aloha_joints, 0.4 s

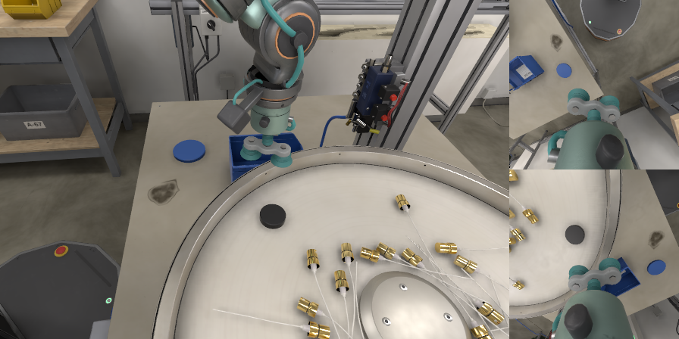R joints 142 13 -56 101 -34 -41 -50, 414 -581 301, 1 0 -100, -35 94 0, 40. L joints 150 -5 57 88 50 -61 8, 458 -36 445, 0 0 -100, 0 100 0, 40. Torso joints 627. Camera 136 -751 594, 59 40 -70, 60 -80 4
[2.623, -0.087, 0.995, 1.543, 0.880, -1.065, 0.133, 1.00, 2.484, 0.226, -0.985, 1.756, -0.601, -0.723, -0.867, 1.00, 0.627]

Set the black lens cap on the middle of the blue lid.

[2.623, -0.086, 0.994, 1.543, 0.880, -1.065, 0.132, 1.00, 2.463, 0.367, -1.068, 1.626, -0.629, -0.765, -0.999, 1.00, 0.627]
